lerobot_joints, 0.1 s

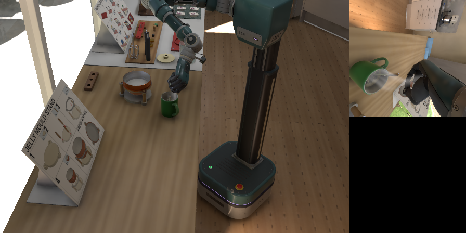R joints 98 44 -116 130 29 -66 23, 508 -91 169, 58 -47 -67, 45 87 -22, 0, tips 17 39 106, 20 50 107, 7 44 68, -10 42 60, -22 40 55. Torso joints 763. Base. Camera 1513 923 1168, -56 -54 -63, -70 71 2
{"j1.pos": 98.2, "j2.pos": 44.3, "j3.pos": -116.0, "j4.pos": 130.1, "j5.pos": 29.0, "j6.pos": -66.1, "j7.pos": 22.7, "grip.pos": 0, "thumb_x.pos": 17.5, "thumb_y.pos": 38.8, "thumb_z.pos": 106.1, "index_x.pos": 19.9, "index_y.pos": 50.4, "index_z.pos": 106.6, "middle_x.pos": 6.6, "middle_y.pos": 44.1, "middle_z.pos": 67.9, "ring_x.pos": -10.1, "ring_y.pos": 41.7, "ring_z.pos": 60.2, "little_x.pos": -21.8, "little_y.pos": 39.9, "little_z.pos": 54.7, "t1.pos": 763.2, "forward.pos": 0.0, "left.pos": 0.0, "turn_left.pos": 0.0}

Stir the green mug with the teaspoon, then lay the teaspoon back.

{"j1.pos": 98.5, "j2.pos": 37.5, "j3.pos": -113.3, "j4.pos": 125.3, "j5.pos": 38.9, "j6.pos": -73.1, "j7.pos": 25.3, "grip.pos": 0, "thumb_x.pos": 18.3, "thumb_y.pos": 41.4, "thumb_z.pos": 105.0, "index_x.pos": 20.0, "index_y.pos": 49.4, "index_z.pos": 106.1, "middle_x.pos": 6.6, "middle_y.pos": 44.1, "middle_z.pos": 68.0, "ring_x.pos": -10.3, "ring_y.pos": 41.4, "ring_z.pos": 59.5, "little_x.pos": -21.4, "little_y.pos": 39.9, "little_z.pos": 54.8, "t1.pos": 763.1, "forward.pos": -0.1, "left.pos": -0.1, "turn_left.pos": 0.0}
